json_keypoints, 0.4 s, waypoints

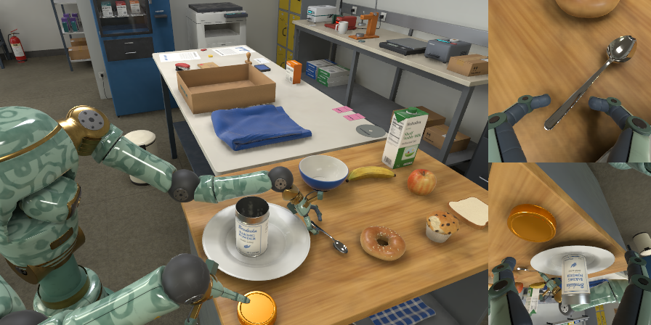R 473 17 1003, -4 53 -85, -100 -6 0, 83, tips 0 -57 92, 0 57 93. L 595 357 919, 68 6 -73, 8 -100 0, 32, tips 0 22 85, 0 -21 85. Camera 679 -316 1536, -35 77 -54, 91 41 0
{"right": {"points": [477.3, -46.7, 1104.7, 524.5, 20.2, 1002.9, 421.5, 13.7, 1003.2], "thumb": [0.0, -57.2, 91.8], "index": [0.0, 56.7, 92.5]}, "left": {"points": [514.0, 349.9, 1007.4, 597.6, 330.8, 919.5, 593.3, 382.9, 919.5], "thumb": [0.0, 21.8, 84.6], "index": [0.0, -21.3, 85.1]}}

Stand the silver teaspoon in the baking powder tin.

{"right": {"points": [477.2, -46.7, 1105.1, 524.2, 20.1, 1003.3, 422.0, 13.9, 1003.6], "index": [0.0, 56.9, 92.9]}, "left": {"points": [514.2, 349.1, 1000.3, 597.7, 331.2, 912.2, 592.9, 382.7, 912.4], "thumb": [0.0, 21.3, 84.8], "index": [0.0, -21.0, 85.2]}}
